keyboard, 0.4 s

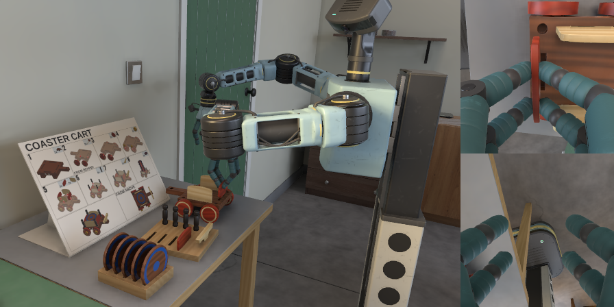R -70 375 1419, -1 100 1, 56 0 83, 47, tips 19 -32 131, 19 32 131, -19 31 131, -19 -31 131. L 1 422 1108, 0 100 -1, -95 1 32, 0, tips 19 6 130, 19 -9 131, -19 -8 131, -19 7 131. Base. Camera 533, 2 28 96, 100 -5 0

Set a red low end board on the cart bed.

R> x1 L> a1 f1 w1 thumb -1 1 1 index 0 0 -1
